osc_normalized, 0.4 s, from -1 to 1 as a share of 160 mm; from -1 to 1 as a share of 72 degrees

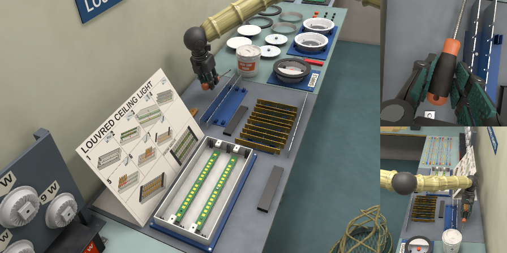R 876 -313 76, -10 -28 -95, -95 31 1, 32. Camera 515 742 812, 31 -69 -66, -94 -34 -8

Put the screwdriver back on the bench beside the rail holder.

[0.014, -0.048, -0.215, -0.013, 0.003, 0.015, 0.99]
